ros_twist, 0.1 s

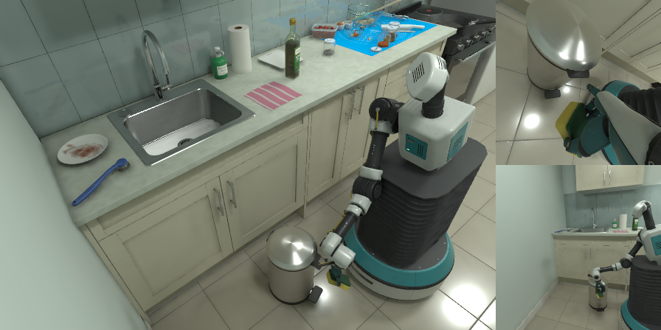R 519 14 378, 6 34 -94, -44 -83 -33, 83, tips 19 14 125, 27 145 96, 4 78 126, -12 76 122, -28 99 105. Camera 1180 429 1709, -40 -63 -66, -80 59 -8

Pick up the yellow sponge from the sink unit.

twist: {linear: {x: 0.030, y: -0.006, z: -0.112}, angular: {x: -0.23, y: -0.34, z: 0.01}}
gripper: {position: 0.067}
thumb: {thumb_x: 0.000, thumb_y: 0.000, thumb_z: 0.000}
index: {index_x: 0.000, index_y: 0.000, index_z: 0.000}
middle: {middle_x: 0.000, middle_y: 0.000, middle_z: 0.000}
ring: {ring_x: 0.000, ring_y: 0.000, ring_z: 0.000}
little: {little_x: 0.000, little_y: 0.000, little_z: 0.000}
